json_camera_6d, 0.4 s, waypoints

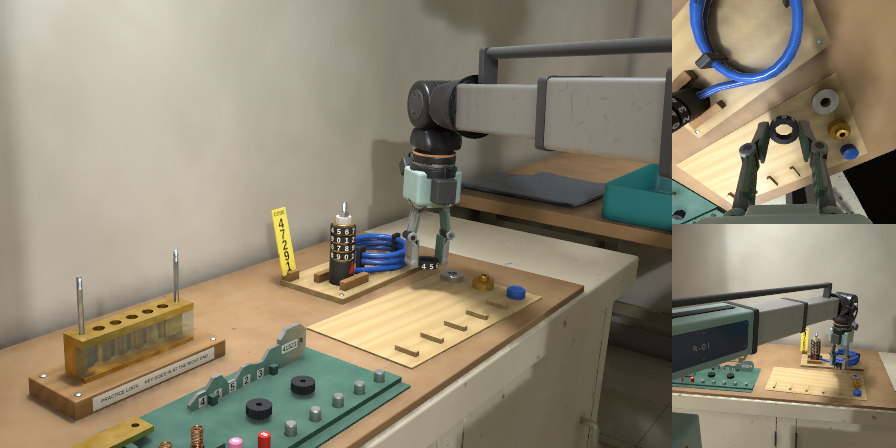R 138 48 1194, -4 96 27, 94 -6 34, 37. Base. Camera 412, 4 -96 -27
{"arm": {"position": [0.138, 0.048, 1.194], "rotation": [-0.345, -0.265, 0.900, 0.938, -0.055, 0.343], "gripper": 0.037}, "base": [0.000, 0.000, 0.000]}

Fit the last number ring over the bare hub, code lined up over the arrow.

{"arm": {"position": [0.087, -0.011, 1.173], "rotation": [-0.861, -0.169, 0.480, 0.507, -0.210, 0.836], "gripper": 0.027}, "base": [0.000, 0.000, 0.000]}
